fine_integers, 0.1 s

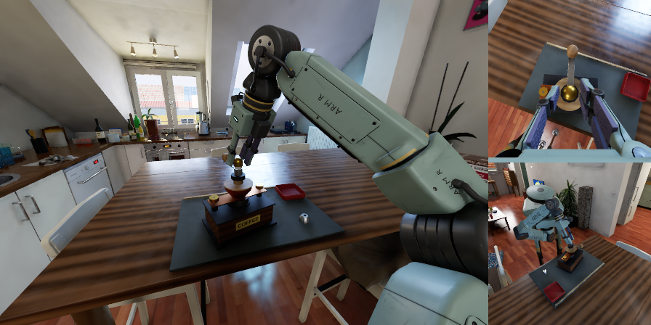R 652 129 222, 33 35 -88, 73 -68 0, 36. Base. Head 13 19. Camera 247 21 352, 92 21 -32, 22 -97 0
65233,12872,22239,-26261,-11473,-6713,3570,0,0,0,2256,3308

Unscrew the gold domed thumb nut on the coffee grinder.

65231,12994,22319,-29048,-5546,-7425,3573,-2,5,1,2251,3309
